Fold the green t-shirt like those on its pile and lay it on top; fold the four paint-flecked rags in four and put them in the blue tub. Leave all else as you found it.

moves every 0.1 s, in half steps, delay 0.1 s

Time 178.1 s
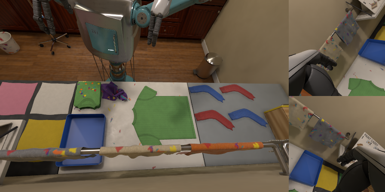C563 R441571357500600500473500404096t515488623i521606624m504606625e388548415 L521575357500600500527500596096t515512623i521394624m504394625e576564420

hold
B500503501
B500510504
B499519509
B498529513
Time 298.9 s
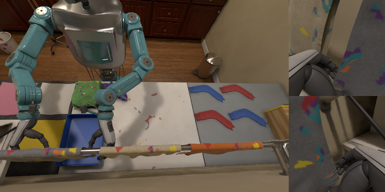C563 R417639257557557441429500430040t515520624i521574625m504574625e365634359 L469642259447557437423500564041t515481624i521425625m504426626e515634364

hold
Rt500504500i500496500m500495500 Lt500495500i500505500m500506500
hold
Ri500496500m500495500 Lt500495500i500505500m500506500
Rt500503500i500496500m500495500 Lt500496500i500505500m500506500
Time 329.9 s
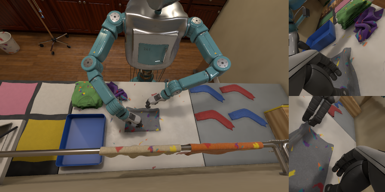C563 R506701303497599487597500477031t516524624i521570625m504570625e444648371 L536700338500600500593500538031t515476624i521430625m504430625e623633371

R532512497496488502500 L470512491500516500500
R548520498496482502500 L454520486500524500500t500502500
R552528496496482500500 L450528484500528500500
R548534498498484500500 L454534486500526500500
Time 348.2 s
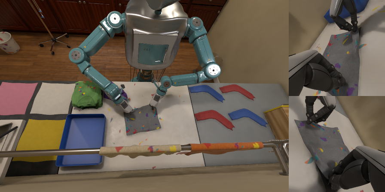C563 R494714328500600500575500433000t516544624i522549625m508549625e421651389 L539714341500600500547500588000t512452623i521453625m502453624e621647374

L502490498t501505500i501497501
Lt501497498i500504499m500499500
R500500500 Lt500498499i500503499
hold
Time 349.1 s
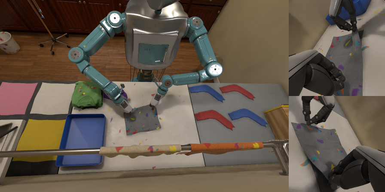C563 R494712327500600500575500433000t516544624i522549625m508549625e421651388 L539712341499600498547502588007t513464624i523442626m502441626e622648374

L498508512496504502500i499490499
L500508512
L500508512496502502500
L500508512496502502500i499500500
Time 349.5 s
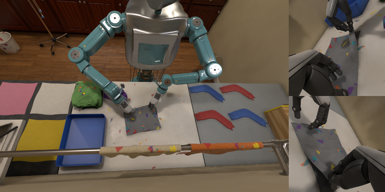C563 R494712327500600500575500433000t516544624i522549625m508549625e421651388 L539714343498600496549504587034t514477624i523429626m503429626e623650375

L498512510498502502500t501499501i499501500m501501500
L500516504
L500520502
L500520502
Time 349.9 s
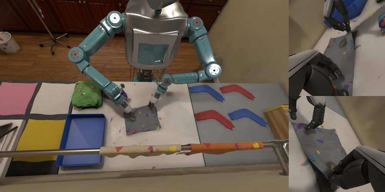C563 R494712327500600500575500433000t516544624i522549625m508549625e421651388 L538717345497600495550506586033t515477625i521429626m504429626e623652377

L500516502
L500510500
L500508500
L500508500
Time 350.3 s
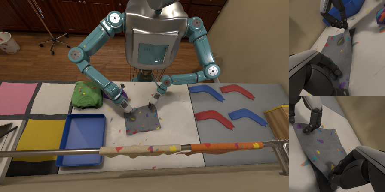C563 R494712327500600500575500433000t516544624i522549625m508549625e421651388 L538720345497600495550506586033t515477625i521429626m504429626e623654377

L500508500
hold
hold
Lt501494500i500506500m500506500
hold
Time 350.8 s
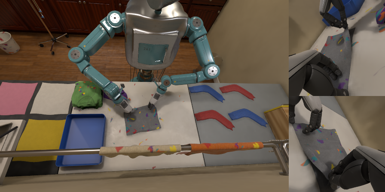C563 R494712327500600500575500433000t516544624i522549625m508549625e421651388 L538720345497600495550506586033t514477625i521429626m504430626e623654377

L500506498i500506500m500506500
Lt501494500i500507500m500506500
Lt501495500i500506500m500506500
Lt501495500i500507500m500506500
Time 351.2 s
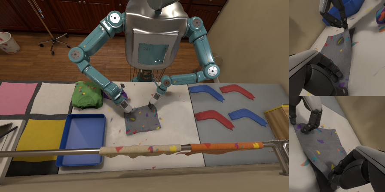C563 R494712327500600500575500433000t516544624i522549625m508549625e421651388 L538720345497600495550506586019t515471625i521438626m505438626e623654377

Lt500494500i500507500m500506500
Li500507500m500506500
Lt500494499i500507499m500506499
Lt501494500i500507499m500506500
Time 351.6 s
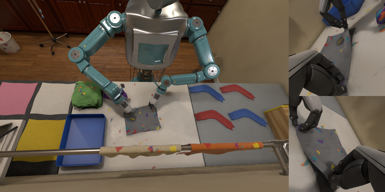C563 R494712327500600500575500433000t516544624i522549625m508549625e421651388 L538720345497600495550506586006t515466625i521446626m505445626e623654377

Lt501494500i500506499m500506500
Li500505499m500505500
Lt500494500m500505499
Lt500493499
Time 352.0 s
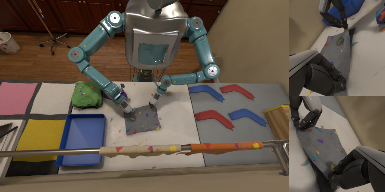C563 R494712327500600500575500433000t516544624i522549625m508549625e421651388 L538720345497600495550506586000t515462625i522451625m505451626e623654377

Lt500492499
Li499502499m500501499
Lt502483494i498510496m500505497
Lt504471486i497518491m501510494
Lt506463479i496523487m501513492
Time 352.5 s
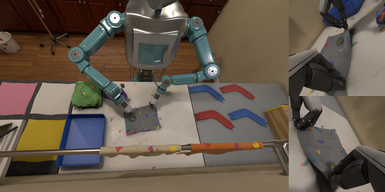C563 R494712327500600500575500433000t516544624i522549625m508549625e421651388 L538720345497600495550506586000t514459625i521453625m504453625e623654377

Lt506464480m502512493
Lt507467482m503510494
Li496521488m502511494
hold
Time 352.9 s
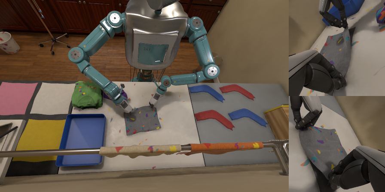C563 R494712327500600500575500433000t516544624i522549625m508549625e421651388 L538720345497600495550506586000t513454623i522454624m503454625e623654377

L500502498t507470483
hold
hold
L498502498
hold
hold
L500502498
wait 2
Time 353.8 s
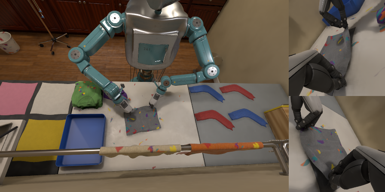C563 R494712327500600500575500433000t516544624i522549625m508549625e421651388 L538720345497600495550506586000t513454623i522454624m503455625e622654377

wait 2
L502496498
L502486494
L504476490e504478492
L504470490
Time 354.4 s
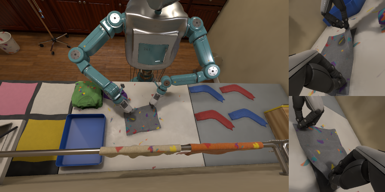C563 R494712327500600500575500433000t516544624i522549625m508549625e421651388 L538718344497600495550506586000t513454623i522454624m503454625e623652377

L504470490
L504472490
L502478492t502503501i500495501m501495500
hold
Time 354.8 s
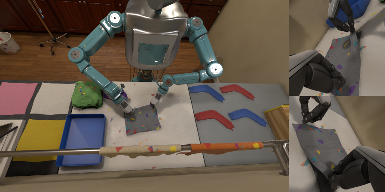C563 R494712327500600500575500433000t516544624i522549625m508549625e421651388 L539712342497600495550506586000t513454623i522453625m503453625e624648376

L500498500t502503501i499497501m501496500
Lt502487494i499510496m500503498
Lt502490496i499509497m500503499
Lt501499499i500503499m499500500
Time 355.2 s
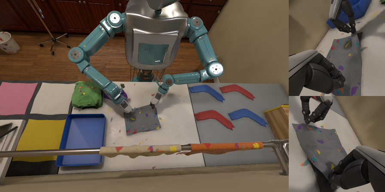C563 R494712327500600500575500433000t516544624i522549625m508549625e421651388 L539712342497600495550506586000t514454623i523450626m504450625e624648375

Lt501501500i499501500
hold
Lt500499499
hold
Lt500500499i500501499
Lt501499499i500501499
L500500502500506500500t500502500i501498500m500497501
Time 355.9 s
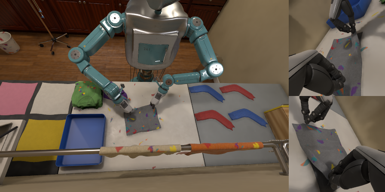C563 R494712327500600500575500433000t516544624i522549625m508549625e421651388 L539712342497600495550506586000t514456622i523449625m503451625e624648375

L500502502500518500500t500512502i500489502m499488502
L498504504500526498500t500523502i501478502m499477503
L498506504502530498500t500523501i500484500m500480501
L496504504502530498500t501515500i499486499m501486499
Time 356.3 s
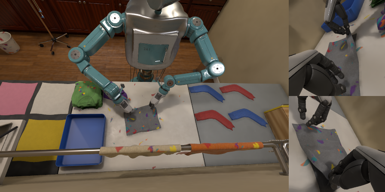C563 R494712327500600500575500433000t516544624i522549625m508549625e421651388 L539712343497600496563505577028t514475624i523432627m502431627e626646375

L498504504502528498500
L498504504502528500500m501498499e500474492
L498506504502528500500
L496506506502530498500i499500499
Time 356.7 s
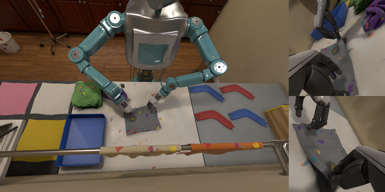C563 R494712327500600500575500433000t516544624i522549625m508549625e421651388 L538713343497600497576504565041t514481624i522426626m503426626e626643374

L496506506502530498500t501499500i499501499
L496504504502528498500
L498504504502528498500
L498508504500522500500
